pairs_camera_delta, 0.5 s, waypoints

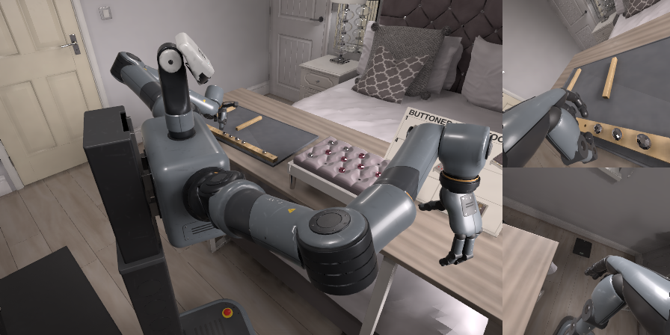R 413 139 714, -14 50 85, 34 83 -44, 96, tips 17 -13 122, 29 102 125, 6 107 124, -18 107 121. L -134 -192 1524, 2 83 56, 1 56 -83, 15, tips 18 -25 108, 26 -69 109, 6 -44 75, -13 -40 66. Base. Camera 767, -2 -83 -56

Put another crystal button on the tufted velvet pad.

R: position x=+1 y=+0 z=+0 rotation rx=-0.3 ry=-0.5 rz=-0.1 thumb thumb_x=+0 thumb_y=+0 thumb_z=+0 index index_x=+1 index_y=+3 index_z=-2 middle middle_x=+0 middle_y=+0 middle_z=+0 ring ring_x=+0 ring_y=+0 ring_z=+0 | L: position x=-4 y=+12 z=+11 rotation rx=+0.1 ry=+0.0 rz=+0.1 grip=+1 thumb thumb_x=+0 thumb_y=+0 thumb_z=+0 index index_x=+0 index_y=+0 index_z=+0 middle middle_x=+0 middle_y=+0 middle_z=+0 ring ring_x=+0 ring_y=+0 ring_z=+0 | base forward=+0 left=+0 turn_left=+0.0
